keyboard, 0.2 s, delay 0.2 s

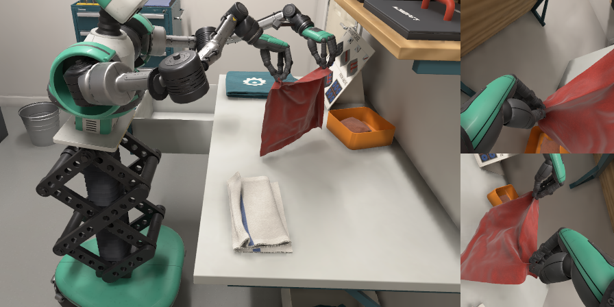R 158 419 1161, 27 91 -32, 90 -12 42, 0, tips 15 38 124, 21 51 126, 3 46 124, -13 47 122, -28 49 109. L 322 428 1305, 28 91 -31, -56 42 72, 0, tips 16 -39 125, 21 -49 125, 3 -49 126, -13 -47 122, -28 -49 109. Base. Camera 1520, 1 51 86, 100 -2 0

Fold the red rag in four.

R> a22 f27 w25 i3 j3 L> a22 f27 w25 i4 e1 j3
